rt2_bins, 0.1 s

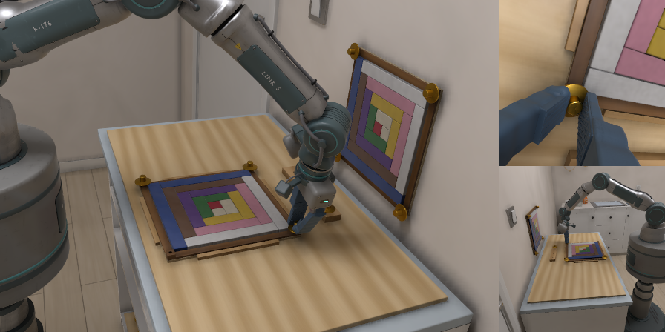R 617 -253 845, 0 26 -97, 1 97 26, 14. Base. Camera 172 -997 1446, 35 80 -49, 93 -37 6

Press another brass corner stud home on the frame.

0 128 128 128 128 128 128 229 128 128 128
